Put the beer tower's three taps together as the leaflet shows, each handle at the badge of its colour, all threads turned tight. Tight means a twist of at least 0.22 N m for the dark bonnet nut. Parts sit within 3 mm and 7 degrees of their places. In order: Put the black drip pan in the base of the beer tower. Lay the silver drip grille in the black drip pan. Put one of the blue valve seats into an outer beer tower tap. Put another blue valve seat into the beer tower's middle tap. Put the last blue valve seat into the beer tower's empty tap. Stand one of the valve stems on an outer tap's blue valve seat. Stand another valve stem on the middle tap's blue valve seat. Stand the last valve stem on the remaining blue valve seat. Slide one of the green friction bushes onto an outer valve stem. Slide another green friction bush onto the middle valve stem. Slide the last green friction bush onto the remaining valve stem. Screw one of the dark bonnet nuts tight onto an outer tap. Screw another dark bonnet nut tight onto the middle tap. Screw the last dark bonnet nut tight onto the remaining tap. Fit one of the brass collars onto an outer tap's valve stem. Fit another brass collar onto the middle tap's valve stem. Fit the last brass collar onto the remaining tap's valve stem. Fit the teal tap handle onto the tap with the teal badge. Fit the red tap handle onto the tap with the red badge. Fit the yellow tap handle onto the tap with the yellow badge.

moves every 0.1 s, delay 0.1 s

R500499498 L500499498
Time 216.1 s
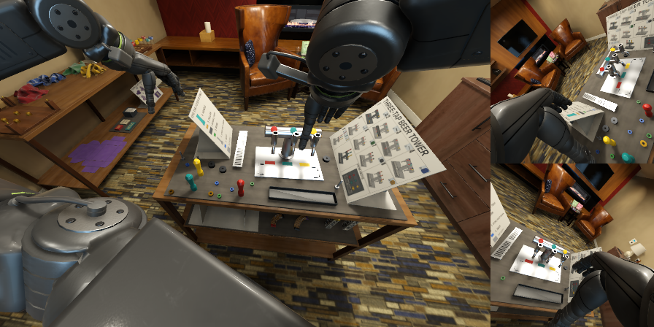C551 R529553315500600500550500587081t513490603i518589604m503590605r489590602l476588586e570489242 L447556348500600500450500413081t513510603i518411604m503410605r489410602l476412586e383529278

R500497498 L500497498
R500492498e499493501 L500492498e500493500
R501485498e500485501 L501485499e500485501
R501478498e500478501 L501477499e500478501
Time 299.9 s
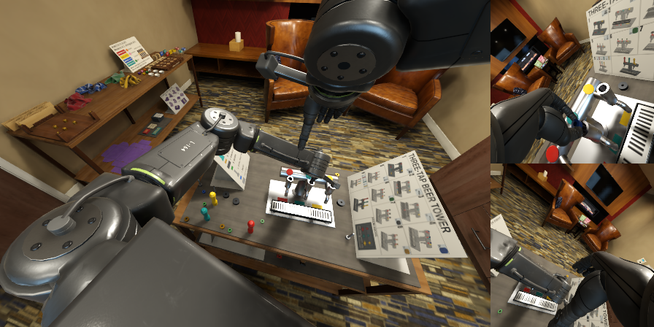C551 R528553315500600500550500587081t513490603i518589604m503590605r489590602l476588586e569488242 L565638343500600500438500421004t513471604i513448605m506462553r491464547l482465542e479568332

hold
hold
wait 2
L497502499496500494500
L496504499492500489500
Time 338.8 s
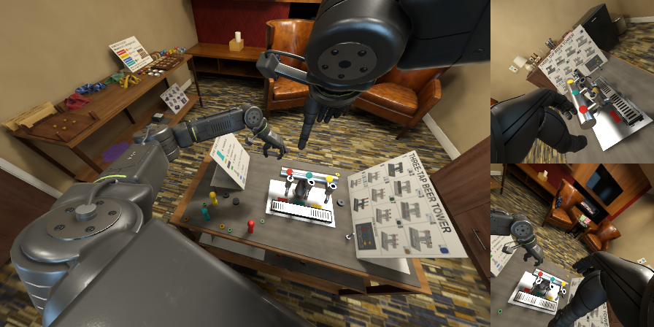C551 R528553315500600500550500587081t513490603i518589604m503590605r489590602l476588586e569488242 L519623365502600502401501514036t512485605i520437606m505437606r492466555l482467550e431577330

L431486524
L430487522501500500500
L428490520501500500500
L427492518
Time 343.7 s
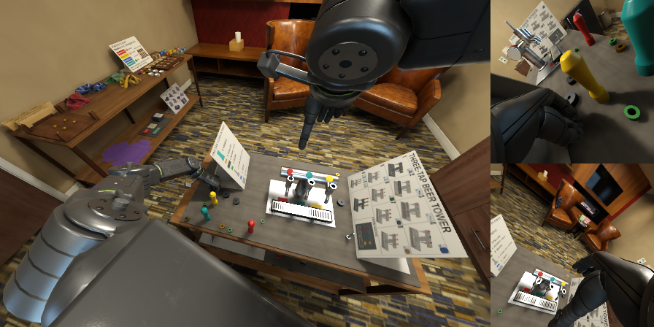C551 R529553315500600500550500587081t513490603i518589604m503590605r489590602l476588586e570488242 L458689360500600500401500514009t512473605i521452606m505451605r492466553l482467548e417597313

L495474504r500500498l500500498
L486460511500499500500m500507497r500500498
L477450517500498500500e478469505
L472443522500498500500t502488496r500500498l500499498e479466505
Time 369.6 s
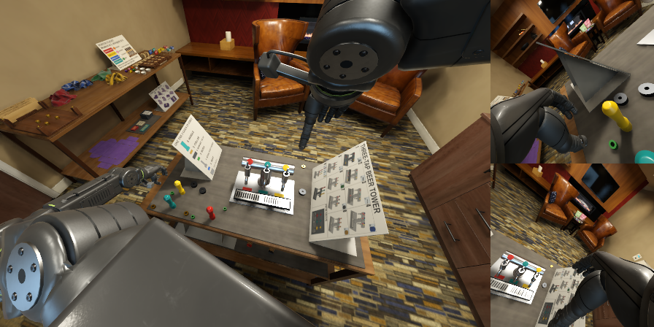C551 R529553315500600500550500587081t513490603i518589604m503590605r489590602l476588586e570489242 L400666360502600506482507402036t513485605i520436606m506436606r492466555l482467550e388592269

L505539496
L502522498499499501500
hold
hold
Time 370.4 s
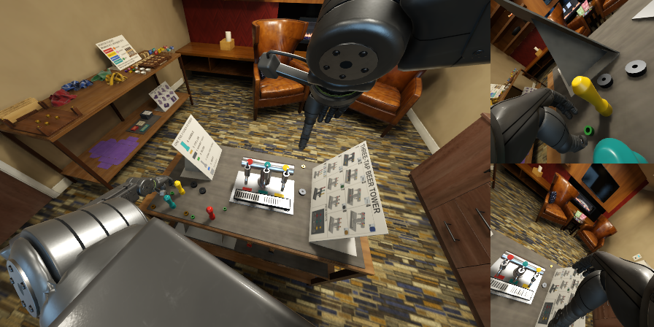C551 R529553315500600500550500587081t513490603i518589604m503590605r489590602l476588586e570489242 L401680359500600501486501401036t513485605i520436606m506436606r492466555l482467550e392598272

L501519498499500501500
L501517498
L501515498
L501511498
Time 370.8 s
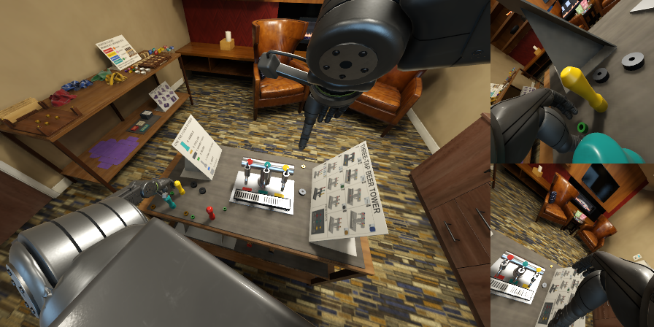C551 R529553315500600500550500587081t513490603i518589604m503590605r489590602l476588586e570489242 L402687358500600499486499401036t513485605i520436606m506436606r492466555l482467550e395601274

L500507499
hold
hold
hold
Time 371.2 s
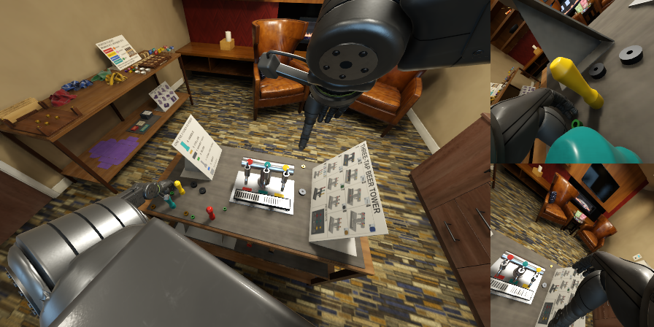C551 R529553315500600500550500587081t513490603i518589604m503590605r489590602l476588586e570489242 L402690358500600500486500401036t513485605i520437606m506436606r492466555l482467550e396602275

Lt500497500i500505500m499504500
Lt500494500i500507500m500506500
Li500508500m500506500
Lt500495500i499509499m500506500
Lt500495500i499509499m500506500
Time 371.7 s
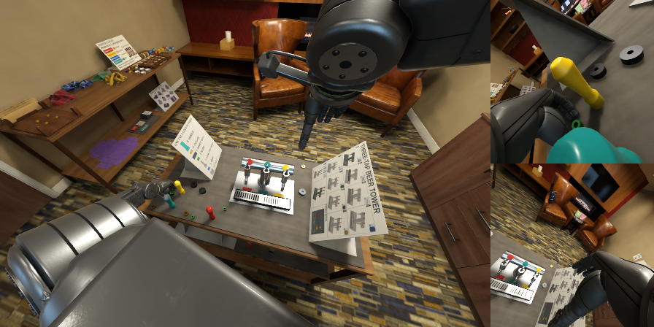C551 R529553315500600500550500587081t513490603i518589604m503590605r489590602l476588586e570489242 L401689358500600500486500401025t513480605i520442606m506442606r492466555l482467550e396602275

Lt500495500i500508500m500506500
Lt500495500i500506500m500506500
Lt500495500i500506500m500506500
Lt500499499m500506499
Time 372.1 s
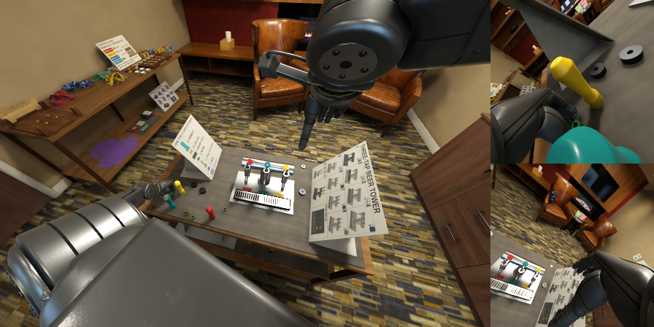C551 R529553315500600500550500587081t513490603i518589604m503590605r489590602l476588586e570489242 L401689358500600500486500401012t513475605i520451606m505450606r492466555l482467550e396602275

Lt500497499i500504499m500502499
Lt501492498i499505498m500502498
Lt501487497i499505498m499503498r500500497l500500498
L501497498
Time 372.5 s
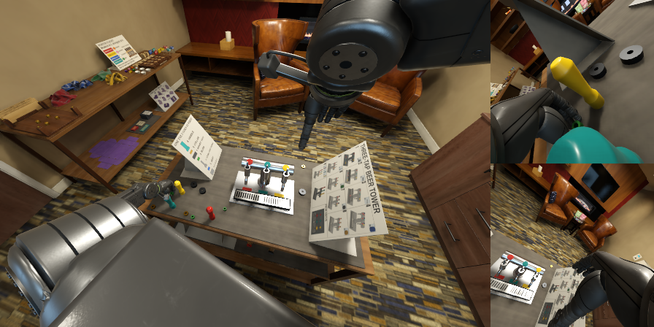C551 R529553315500600500550500587081t513490603i518589604m503590605r489590602l476588586e570489242 L401690358500600500486500401010t513475605i521453606m506452605r492466555l482467550e396602275

L500487500501500500500i498506498m500504498l501500498
L499473503502501500500r500500498l501499498
L497455509505504500500r500500498
L498443514507507500500
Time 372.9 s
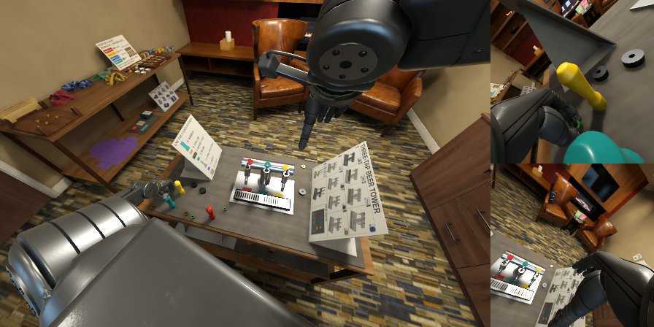C551 R529553315500600500550500587081t513490603i518589604m503590605r489590602l476588586e570489242 L401684359499600501485501401009t512474605i520452606m506451605r492466551l483466547e392598273

L505435517509509501500r500500498l500500498
L516433516510511501500
L529435513511512501500
L541440509511513502500r500499498l500500498
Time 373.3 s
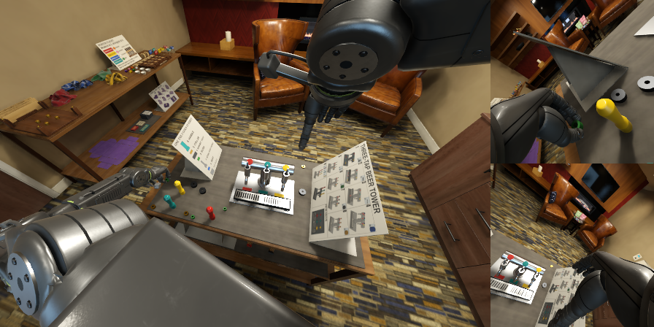C551 R529553315500600500550500587081t513490603i518589604m503590605r489590602l476588586e570489242 L404661365499599512474512404009t512474605i520452606m506451605r492466549l482466545e386587271

L551447505510513502500
L557454501508514503500
L562460499506515503500
L566466497503515503500m499504499r499499499l500499500
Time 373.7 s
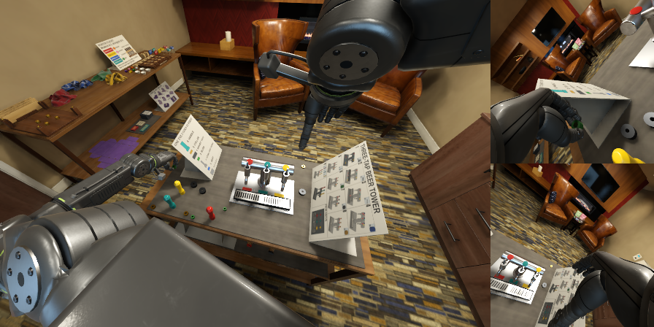C551 R529553315500600500550500587081t513490603i518589604m503590605r489590602l476588586e570489242 L422643368498597524458521412009t512474605i520452606m506451605r492465548l482466543e385588270

L569471496500515503500
L570475495498515502500
L572478494495515502500
L573480493493514502500
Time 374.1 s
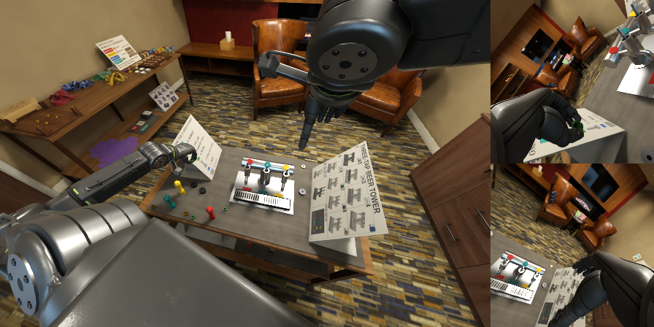C551 R529553315500600500550500587081t513490603i518589604m503590605r489590602l476588586e570489242 L446633367499597524442519421009t512474605i520452606m505451606r491464547l482465543e388587282

L573483492491514502500
L571485493490513501500e528501553
L570488494489512500500e540521545
L572489495489512499500
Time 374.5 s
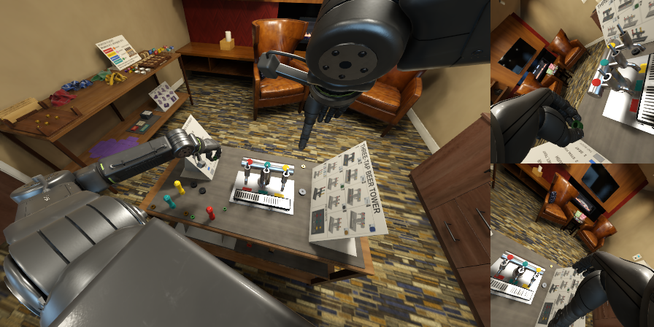C551 R529553315500600500550500587081t513490603i518589604m503590605r489590602l476588586e570488242 L472628364499599513429508430009t512474605i520452606m505451606r491464547l482465543e397587300

L570490496491511499500
L564493498492509499500
L545502499495506500500
L525510499
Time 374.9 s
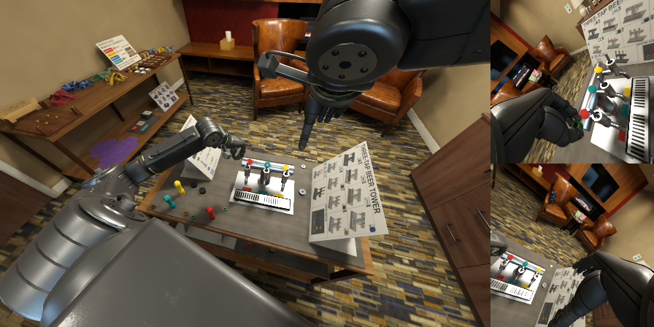C551 R529553315500600500550500587081t513490603i518589604m503590605r489590602l476588586e569488242 L495625363500600501422501438009t512474605i520452606m505451606r491464547l482465543e415597311

L510510499
L502505498
hold
hold
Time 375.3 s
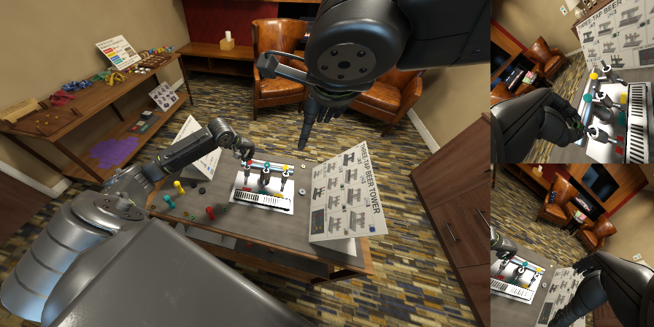C551 R528553315500600500550500587081t513490603i518589604m503590605r489590602l476588586e569488242 L499628363500600500420500439009t512474605i520452606m505451606r491464547l482465543e417599311

hold
hold
L501499499
L501499499
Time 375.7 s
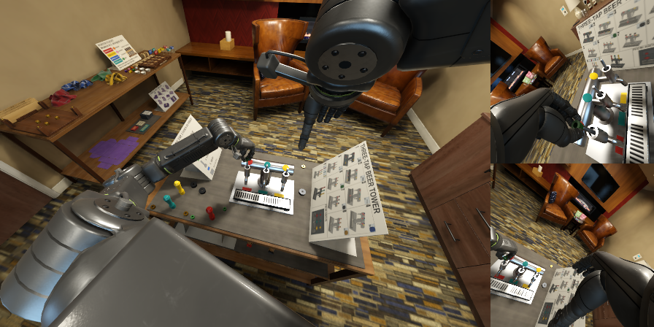C551 R529553315500600500550500587081t513490603i518589604m503590605r489590602l476588586e569488242 L499628363500600500420500439009t512474605i520452606m505451606r491464547l482465543e417599311

L503500498
L503502498
L503504498
L501505499
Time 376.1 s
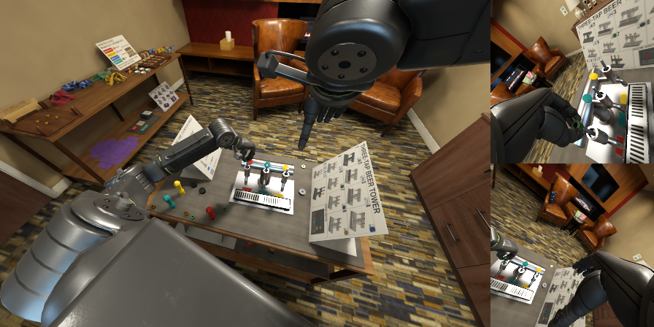C551 R529553315500600500550500587081t513490603i518589604m503590605r489590602l476588586e570488242 L500629363500600500420500439009t512474605i520452606m505451606r491464547l482465543e418599311

L501506499
L500506498
L500506498
L500506498
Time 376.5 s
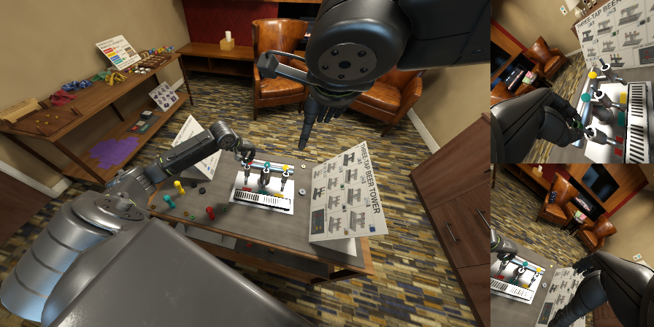C551 R529553315500600500550500587081t513490603i518589604m503590605r489590602l476588586e569488242 L500631363500600500420500439009t512474605i520452606m505451606r491464547l482465543e418600311

L501506499
L501506499
L500506498
L500506498
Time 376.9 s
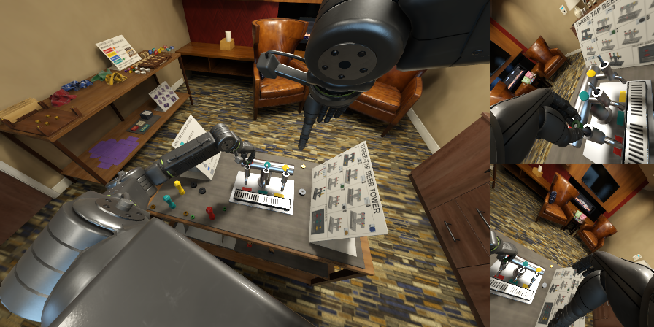C551 R529553315500600500550500587081t513490603i518589604m503590605r489590602l476588586e569488242 L500634363500600500420500439009t512474605i520452606m505451606r491464547l482465543e418601310

L500506498
L500505499
L500506499
L500506498
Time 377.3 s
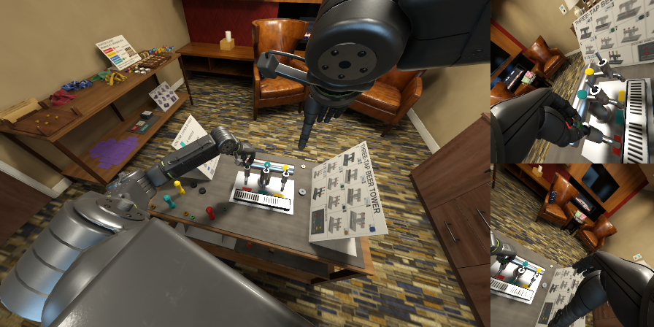C551 R529553315500600500550500587081t513490603i518589604m503590605r489590602l476588586e569488242 L500636363500600500420500439009t512474605i520452606m505451606r491464547l482465543e418601310

L501506498
L501506498
L501506499
L500505498
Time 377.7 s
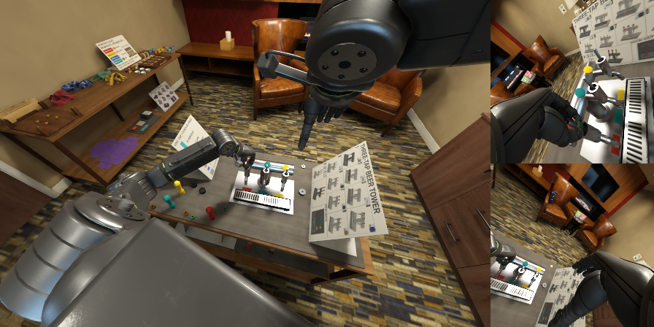C551 R529553315500600500550500587081t513490603i518589604m503590605r489590602l476588586e569488242 L500639363500600500420500439009t512474605i520452606m505451606r491464547l482465543e419602309

L500504498
L500503498i499507497
hold
L500499499
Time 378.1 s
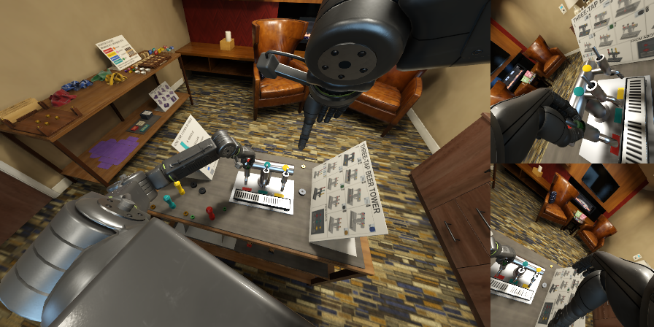C551 R529553315500600500550500587081t513490603i518589604m503590605r489590602l476588586e569488242 L500640363500600501420500439009t512474605i520453606m505452605r491464547l482465543e419603309

hold
hold
hold
hold
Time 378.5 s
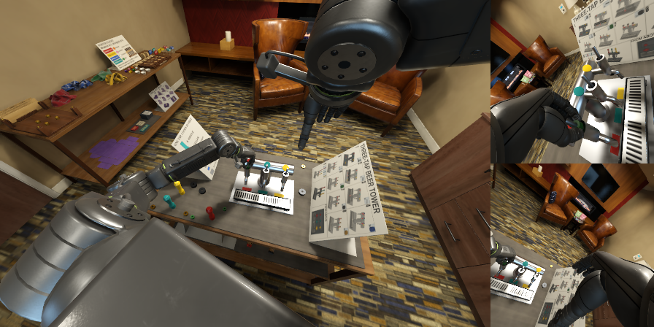C551 R529553315500600500550500587081t513490603i518589604m503590605r489590602l476588586e569488242 L500640363500600500420500439009t512474605i521453606m505452605r491464547l482465543e419602309

L501499498
Lt501495499i499504499m500502500
Lt500501500i500500501m500501500
Li500499500m500499500
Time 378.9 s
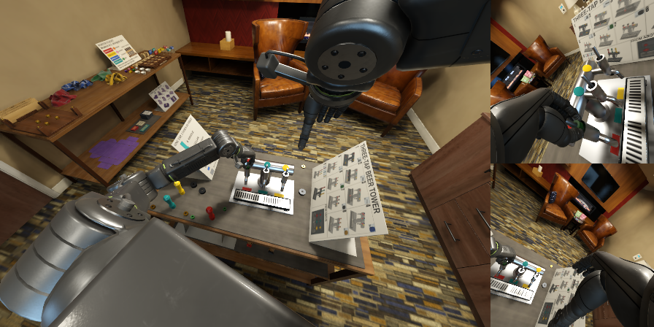C551 R529553315500600500550500587081t513490603i518589604m503590605r489590602l476588586e569488242 L500640363500600500420500439010t512474605i521452606m505452606r491464547l482465543e419602309

Lt500501500i500498500m500498500
Lt500501500i500497500m500497500
Lt500502500i500497500m500496500
Lt500507499i500490499m500489499r500500502l500500501
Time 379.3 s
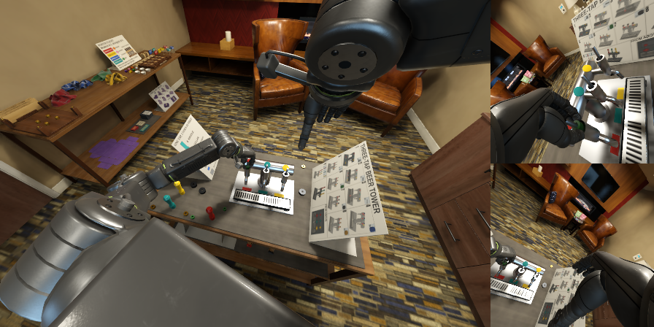C551 R529553315500600500550500587081t513490603i518589604m503590605r489590602l476588586e569488242 L500640363500600500420500439014t512476605i521450606m505450606r491464547l482465543e419603309

Li500490499r500501503l501502503
Lt500503500m500494500r501503504l500502504
Li499497500r500501505l500501502
Ll500500501
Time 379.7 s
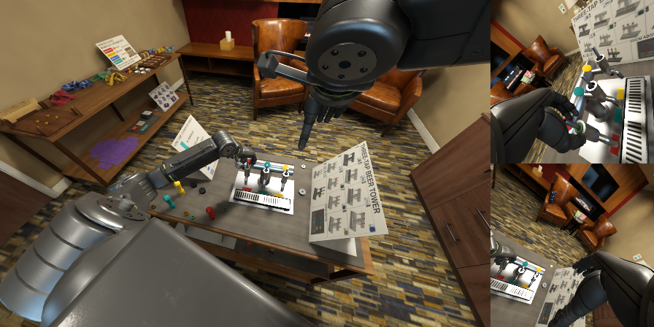C551 R529553315500600500550500587081t513490603i518589604m503590605r489590602l476588586e569488242 L500640363500600500420500439030t512482604i521440605m505440605r492466551l482467546e419603309

L500498499r500499503l500500501
L500496499r500500502
L499493498l500500501
L499491498l501500501
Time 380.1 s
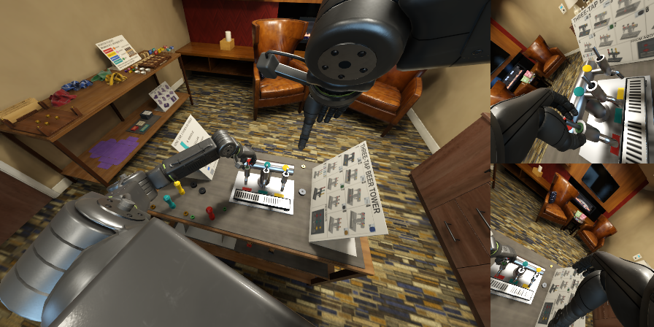C551 R529553315500600500550500587081t513490603i518589604m503590605r489590602l476588586e569488242 L500639363500600500420500439029t512482605i520440605m505440605r492466555l482467548e419602309

L499490498r500500501l501500501
L499491498l500500501
Ll500500502
L500497499499500500500
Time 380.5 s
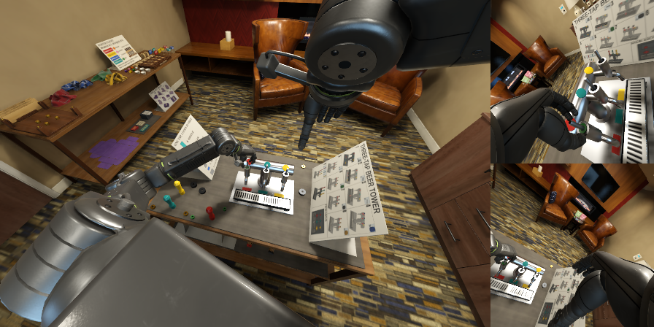C551 R529553315500600500550500587081t513490603i518589604m503590605r489590602l476588586e569488242 L499636363500600501420500439029t512482605i520440605m505440605r492466556l482467549e418601309

hold
hold
hold
L500487498t500504500i500497500m500496500
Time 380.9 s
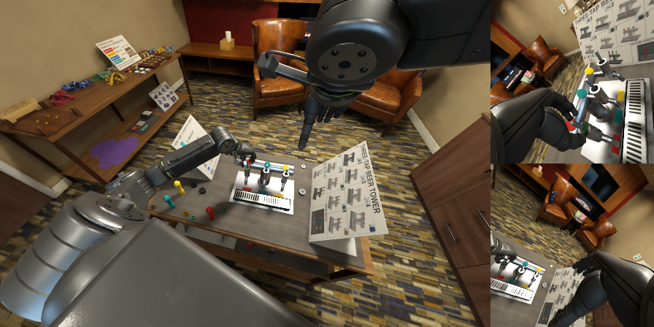C551 R529553315500600500550500587081t513490603i518589604m503590605r489590602l476588586e569488242 L499636363500600499420500439029t512482605i520440605m505440605r492466556l482467550e418601310

L499475497501501500500
L496464495501504500500
L492463490500508500500
L484473482500512500500
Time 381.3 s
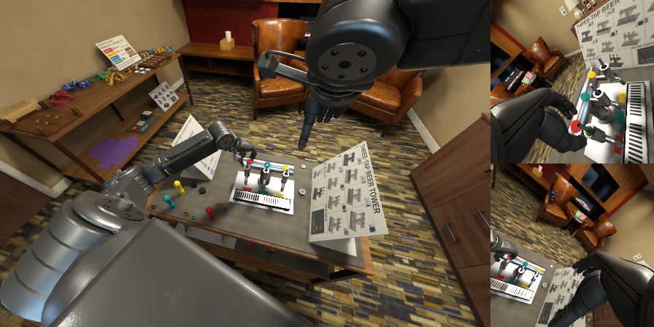C551 R529553315500600500550500587081t513490603i518589604m503590605r489590602l476588586e569488242 L498627362500600500419500442036t512485605i520437605m505436605r492466556l482467550e415597312

L476487474500515500500
L468509466500520500500
L463526461499525500500
L464541462499529500500
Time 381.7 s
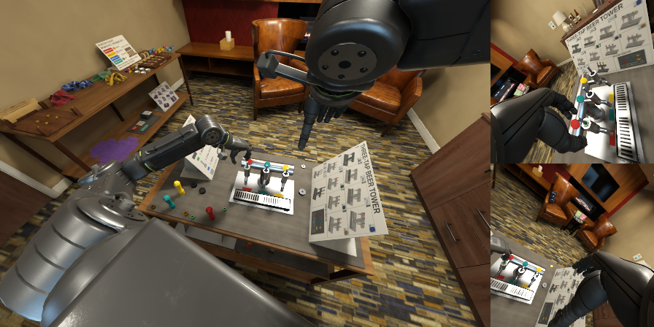C551 R529553315500600500550500587081t513490603i518589604m503590605r489590602l476588586e569488242 L489625353500600501409500460037t512485605i520437605m505436605r492466556l482467550e402588306

L467549466499531500500
L472556471500532500500
L476560475500531500500
L481563479500530500500
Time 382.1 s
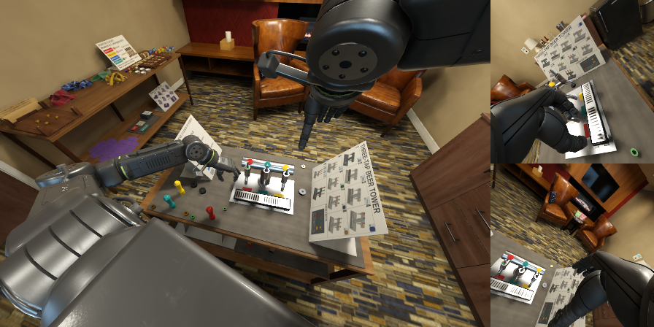C551 R529553315500600500550500587081t513490603i518589604m503590605r489590602l476588586e570489242 L478643342500600501400500497037t512485605i520437605m505436605r492466556l482467550e396586300

L485565483500528500500
L490565487500525500500
L494561491500521501500
L497550495501514501500
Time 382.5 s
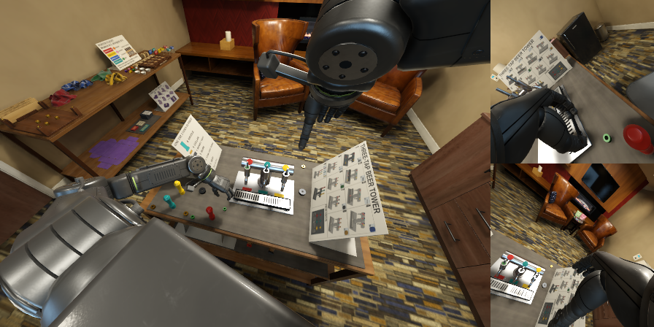C551 R529553315500600500550500587081t513490603i518589604m503590605r489590602l476588586e570488242 L473667336501600500405501530037t512485605i520437605m505436605r492466556l482467550e403598298

L499537497501508501500
L500521498
hold
hold
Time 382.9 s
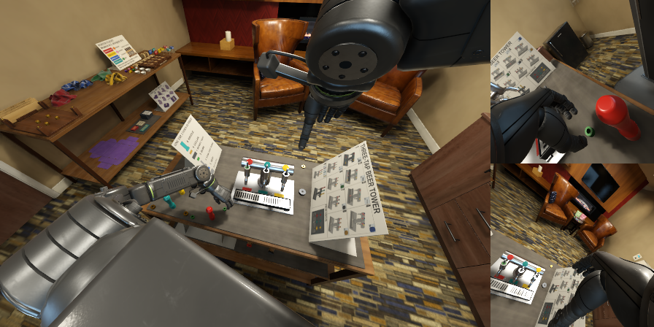C551 R529553315500600500550500587081t513490603i518589604m503590605r489590602l476588586e570488242 L472680336501600500408501540037t512485605i520437605m505436605r492466556l482467550e408604297

hold
hold
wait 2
L501499500
hold
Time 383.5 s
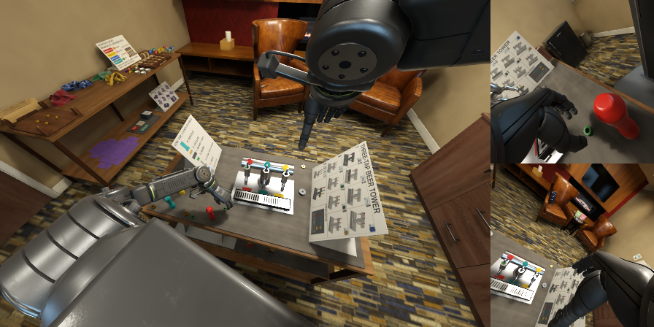C551 R529553315500600500550500587081t513490603i518589604m503590605r489590602l476588586e570488242 L472680336500600500408500540037t512485605i520437605m505436605r492466556l482467550e408604298

hold
L500499499
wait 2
L500507498
L501515498
L501520498500499500500
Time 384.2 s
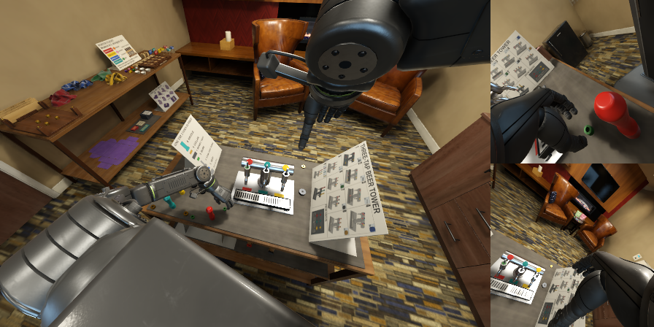C551 R529553315500600500550500587081t513490603i518589604m503590605r489590602l476588586e570488242 L472681336500600500408500540037t512485605i520437605m505436605r492466556l482467550e410605297

L501519499
L500516498
L500512499
L501507498
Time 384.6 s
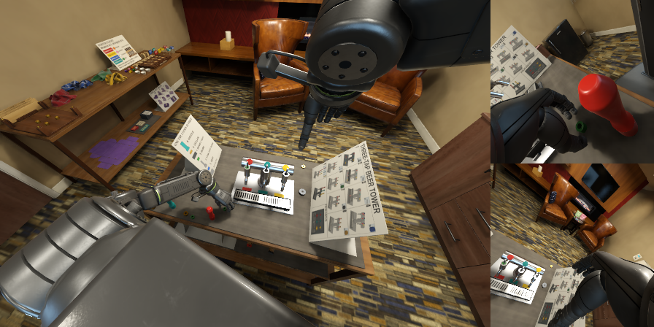C551 R529553315500600500550500587081t513490603i518589604m503590605r489590602l476588586e570488242 L472688336500600500408500539037t512485605i520437605m505436605r492466556l482467550e413608297

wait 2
L500499499
hold
Lt500495500i500503500m500503500
Lt500493500i500505500m500505500
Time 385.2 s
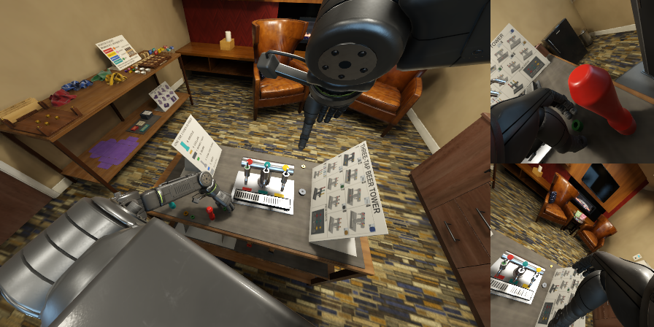C551 R529553315500600500550500587081t513490603i518589604m503590605r489590602l476588586e570488242 L472690336500600500408500539036t512485605i520437605m505436605r492466556l482467550e414609297

Lt500493500i500505500m500505500
Lt500494500i500505500m500505500
Lt500495500i500505500m500505500
Lt500495500i500505500m500505500
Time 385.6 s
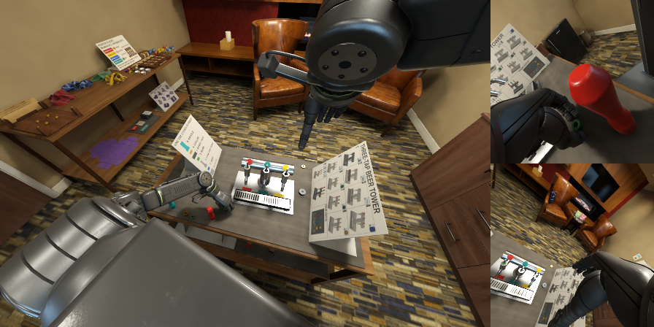C551 R529553315500600500550500587081t513490603i518589604m503590605r489590602l476588586e570488242 L472690336500600500408500539022t512477605i520443605m505442605r492466556l482467550e414609297

Lt500495500i500506500m500505500
Lt500494500i500506500m500505500
Lt500494500i500506500m500505500
Lt500499500i500501500m500505500
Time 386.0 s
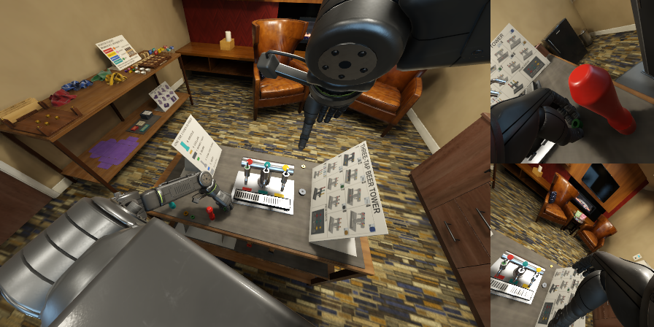C551 R529553315500600500550500587081t513490603i518589604m503590605r489590602l476588586e570489242 L472689336500600500408500539012t512473605i520449606m505448606r492466556l482467550e414608297

Lt501495498i500503499m500501499
Lt501490497i499505498m500502498r500500499l500500499
L500498499t501488496i499506498m500503498r500500497l501500498
L500487499t501489497
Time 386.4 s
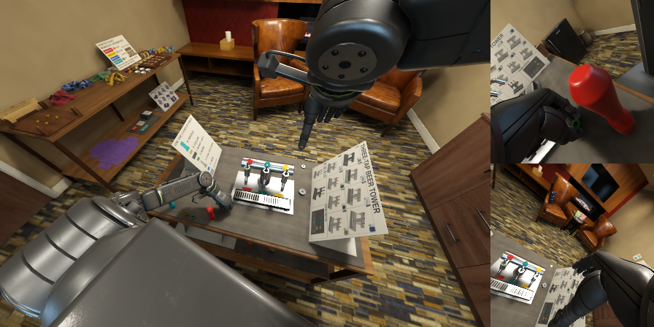C551 R529553315500600500550500587081t513490603i518589604m503590605r489590602l476588586e570489242 L472690336500600500408500539010t512472605i520450606m505449605r492466555l482467550e414608297

L501472499500498500500l501500498
L502454500500495500500m500504498r500500498l500500498
L503440500500491500500t502489497i499506498m500505498r500500498l500500498
L506432502500488500500r500500498l500500498
